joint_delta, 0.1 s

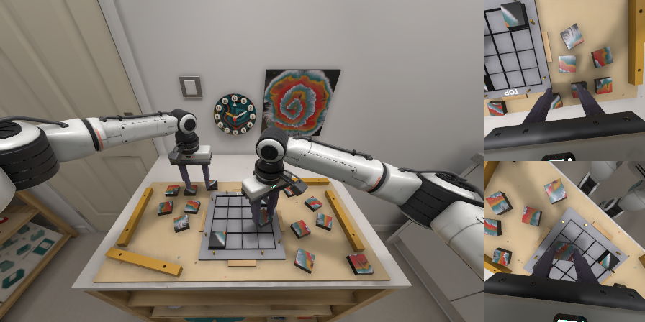R joints 75 22 -76 96 77 -100 41, 448 -66 925, -1 0 -100, -51 86 0, 45. L joints 95 22 -108 62 102 -78 39, 587 167 916, 0 0 -100, -1 100 0, 62. Torso joints 386. Base. Head 0 38. Camera 156 0 1368, 79 0 -61, 0 -100 0

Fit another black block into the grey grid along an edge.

R507402499379475507632492 L495552496471504495424500 T501 B500500500 E499500
